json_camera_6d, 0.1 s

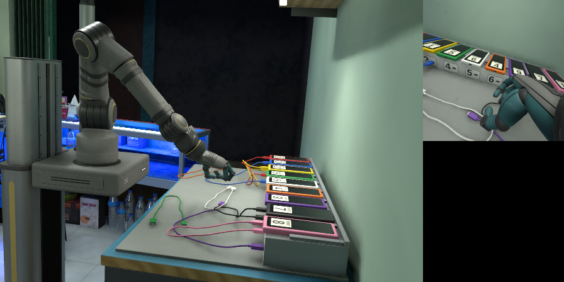R 24 115 1145, 12 78 61, 94 11 -33, 14, tips 14 21 91, 14 58 91, 6 36 62. Base. Camera 1250, 6 -98 -17
{"arm": {"position": [0.024, 0.115, 1.145], "rotation": [0.328, -0.610, 0.722, 0.937, 0.111, -0.332], "gripper": 0.014, "thumb": [0.014, 0.021, 0.091], "index": [0.014, 0.058, 0.091], "middle": [0.006, 0.036, 0.062]}, "base": [0.000, 0.000, 0.000]}

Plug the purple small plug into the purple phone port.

{"arm": {"position": [0.024, 0.122, 1.145], "rotation": [0.328, -0.610, 0.721, 0.937, 0.111, -0.332], "gripper": 0.013, "thumb": [0.014, 0.021, 0.091], "index": [0.014, 0.059, 0.091], "middle": [0.006, 0.036, 0.062]}, "base": [0.000, 0.000, 0.000]}
